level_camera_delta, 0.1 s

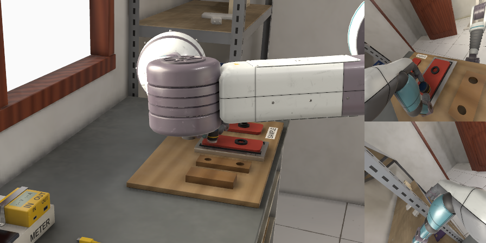R 199 121 1694, -58 39 71, 80 10 60, 119, tips 21 -14 152, 30 130 154, 6 130 155. L 94 484 1304, -1 100 -1, -73 -2 -69, 22, tips 25 -29 133, 25 -88 135, 9 -55 93. Camera 535, 1 32 95, 100 -4 0

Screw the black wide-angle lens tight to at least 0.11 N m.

R500500500t500500500m500500500 L500499499502460500499t500501500i500501500m500500500
